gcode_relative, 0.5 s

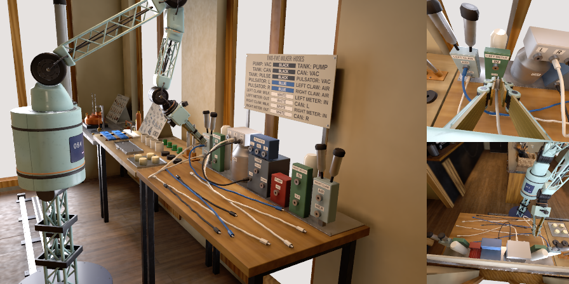R 647 356 196, 58 39 -72, 57 -82 2, 14. Base. Camera 947 -1480 639, -12 96 -24, 99 13 2

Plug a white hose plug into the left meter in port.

G91 G1 X11.8 Y15.3 Z-22.3 A0.5 B-0.5 C1.8 S0.0
